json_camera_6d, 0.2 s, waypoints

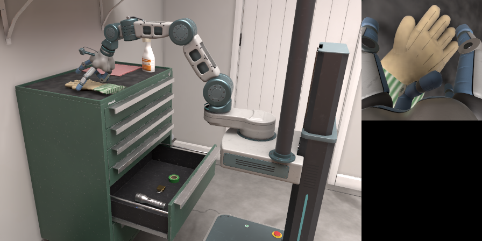R -388 -170 1438, -46 73 50, 39 -34 86, 160, tips 0 -106 151, 93 0 158, 0 96 157, 23 0 98. Camera 1006, 2 -93 -37
{"arm": {"position": [-0.388, -0.170, 1.438], "rotation": [-0.795, -0.592, 0.133, 0.393, -0.335, 0.856], "gripper": 0.160, "thumb": [0.000, -0.106, 0.151], "index": [0.093, 0.000, 0.158], "middle": [0.000, 0.096, 0.157], "ring": [0.023, 0.000, 0.098]}}

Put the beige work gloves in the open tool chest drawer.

{"arm": {"position": [-0.389, -0.165, 1.440], "rotation": [-0.795, -0.593, 0.129, 0.391, -0.338, 0.856], "gripper": 0.160, "thumb": [0.000, -0.093, 0.158], "index": [0.093, 0.000, 0.158], "middle": [0.000, 0.096, 0.157], "ring": [0.023, 0.000, 0.099]}}
